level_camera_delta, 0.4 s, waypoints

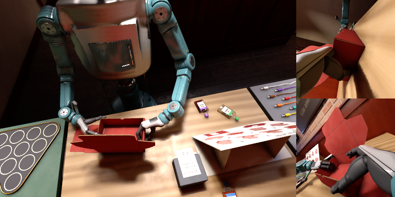R -269 734 342, 97 22 13, 17 -15 -97, 96, tips 15 -15 121, 21 109 123, 4 110 124. L -67 786 296, -32 76 -57, 92 39 0, 15, tips 13 -35 123, 21 -64 125, 4 -66 126. Base. Camera 808, -5 82 57, 100 6 0

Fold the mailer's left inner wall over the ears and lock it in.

R500503498502500500500t500501500i500500500m496500500 L501514500498502487486t506468484i499520492m500514494 B500500500
